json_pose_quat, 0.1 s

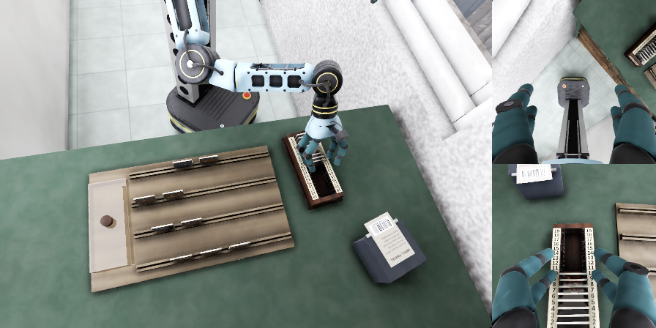R 615 -372 89, 44 -37 -82, -65 -76 0, 55, tips 19 -36 131, 19 35 131, -19 35 130, -19 -35 131. L 494 -4 335, 0 0 -100, 0 -100 0, 112, tips 19 66 131, 19 -66 131, -19 -66 131, -19 66 131. Base. Camera 556 -771 759, -14 38 -92, 84 54 10
{"right": {"position": [0.615, -0.372, 0.089], "rotation": [0.105, 0.895, -0.328, 0.282], "gripper": 0.055, "thumb": [0.019, -0.036, 0.131], "index": [0.019, 0.035, 0.131], "middle": [-0.019, 0.035, 0.130], "ring": [-0.019, -0.035, 0.131]}, "left": {"position": [0.494, -0.004, 0.335], "rotation": [0.001, -1.000, 0.000, 0.002], "gripper": 0.112, "thumb": [0.019, 0.066, 0.131], "index": [0.019, -0.066, 0.131], "middle": [-0.019, -0.066, 0.131], "ring": [-0.019, 0.066, 0.131]}, "base": [0.000, 0.000, 0.000]}

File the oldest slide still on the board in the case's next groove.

{"right": {"position": [0.589, -0.389, 0.105], "rotation": [0.106, 0.894, -0.332, 0.281], "gripper": 0.054, "thumb": [0.019, -0.035, 0.131], "ring": [-0.019, -0.034, 0.131]}, "left": {"position": [0.494, -0.004, 0.336], "rotation": [0.000, -1.000, 0.000, 0.001]}}
